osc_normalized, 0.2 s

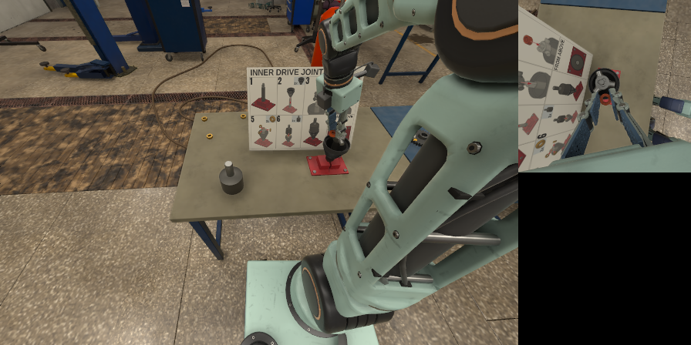R 463 -109 207, 16 -32 -93, -89 -46 0, 23. Base. Head 0 53. Camera -5 135 589, 61 0 -79, 0 -100 0

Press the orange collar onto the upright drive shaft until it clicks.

[0.005, -0.009, 0.000, 0.000, 0.000, 0.000, 1.00, 0.000, 0.000, 0.000, 0.000, 0.000]
